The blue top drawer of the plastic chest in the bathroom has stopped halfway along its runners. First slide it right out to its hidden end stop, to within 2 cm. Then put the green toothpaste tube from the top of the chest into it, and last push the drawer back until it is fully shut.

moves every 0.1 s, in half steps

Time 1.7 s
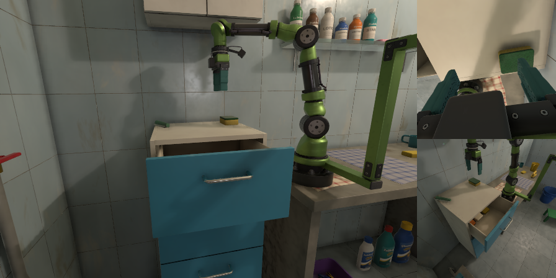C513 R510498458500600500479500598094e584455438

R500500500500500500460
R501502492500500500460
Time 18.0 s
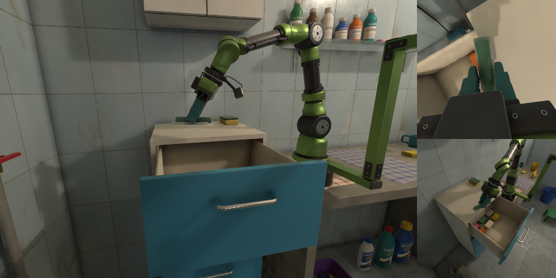C513 R485521400450587505509500600027e582456429

R559500400500462500500
R559510400500464500500
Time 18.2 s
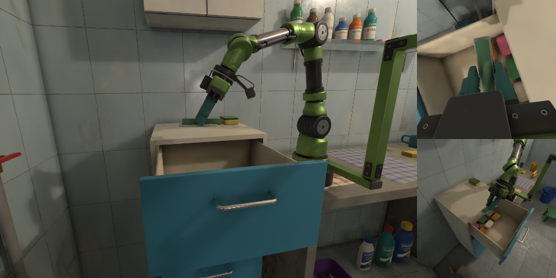C513 R492521389450586498495500600027e585455429

R559524402500468500500
R552546413499476498500
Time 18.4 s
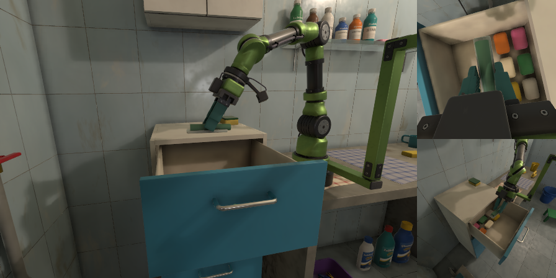C513 R498525379450586492484499599027e587455428

R544566428499486498500
R532588449500494500500
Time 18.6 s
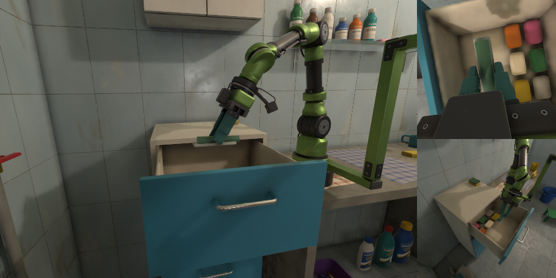C513 R502533372451587490480500598027e585455427

R521602466
R510610484
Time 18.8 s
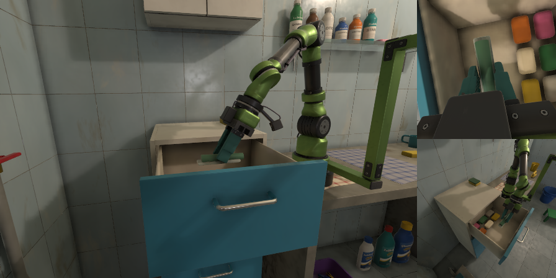C513 R504544369451587490480499598027e581456424

R503612495e446518470
R503612500
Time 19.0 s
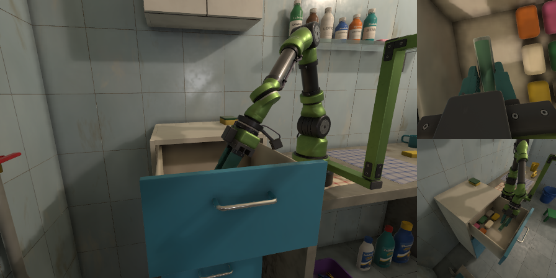C513 R504556369451587490480499598027e576458420

R501612502
R503600500
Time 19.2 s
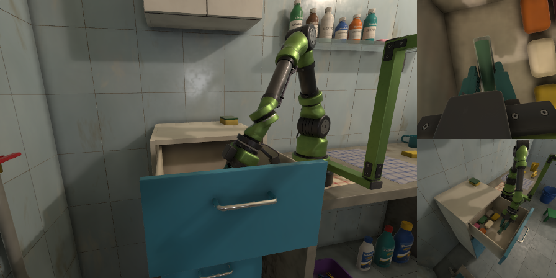C513 R505568369451587490479499598027e570461415

R501584502
R500560500
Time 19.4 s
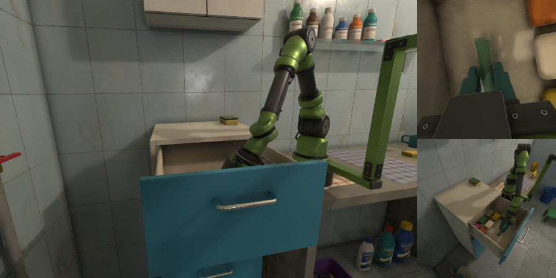C513 R505575369451587490479499598027e567465410

R500542500
R500522500
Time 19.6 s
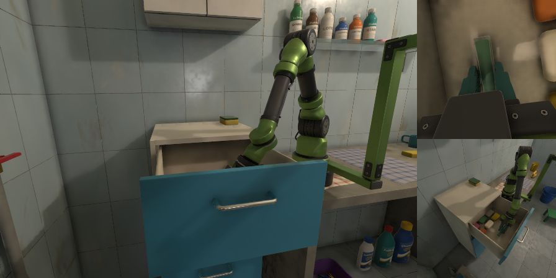C513 R505580369451587490480500598027e565467406

hold
R500500500
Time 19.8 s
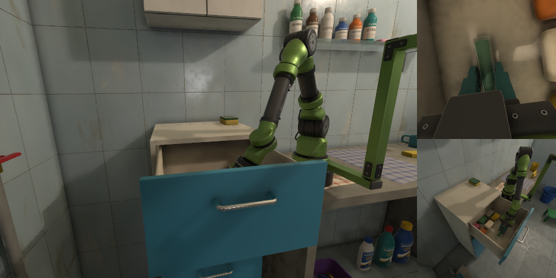C513 R505581369451587490480500598027e565467405

hold
hold
R500504500
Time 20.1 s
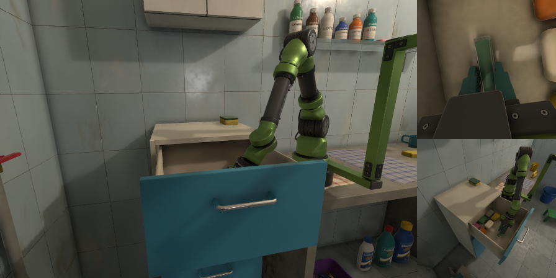C513 R505581369451587490480500598027e565467405

R500508500
R500510500
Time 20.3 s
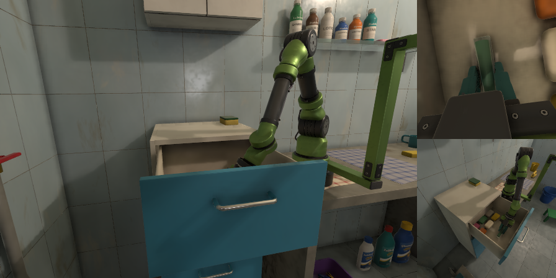C513 R505582369451587490480500598027e565468404

R498510501
R498512501
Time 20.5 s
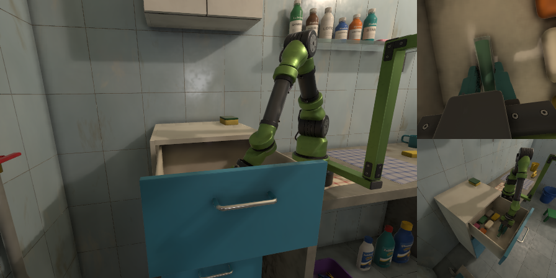C513 R504583369451587490480500598027e565468403

R500512500
R500500500
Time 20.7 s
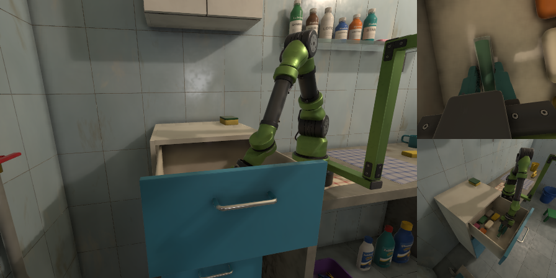C513 R504583369451586490480500598027e565468403

hold
R500500500
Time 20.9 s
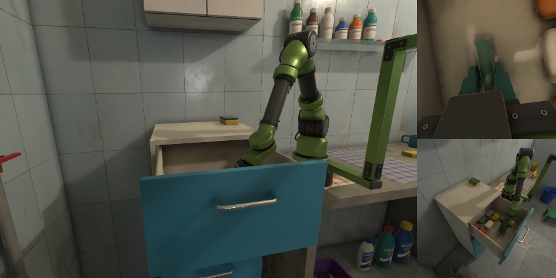C513 R504583369451587490480500598027e565468403

hold
hold
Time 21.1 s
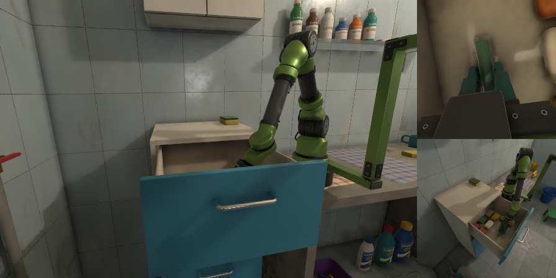C513 R504583369451587490480500598027e565468403

hold
R500500500500500500515
hold
